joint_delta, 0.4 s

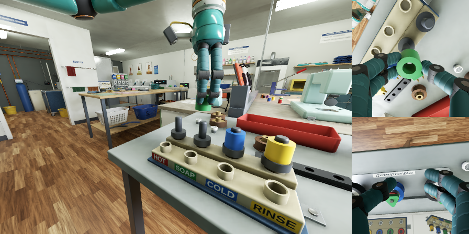R joints 120 89 -110 112 110 -78 -59, 406 -336 142, 1 0 -100, -15 99 -1, 40, tips 0 -29 146, 12 28 147, -12 28 146. L joints 99 75 -73 116 -74 90 108, 397 218 158, 0 -1 -100, 70 71 0, 26, tips 0 22 145, 12 -20 146, -12 -21 146. Torso joints 483. Base. Camera 172 68 186, 66 70 -28, 73 -68 0

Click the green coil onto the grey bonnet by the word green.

R496497498498500503499501t500500500i500500500m500499500 L508493478517500480661485t500493498i500505498m500506498 T501 B500500500
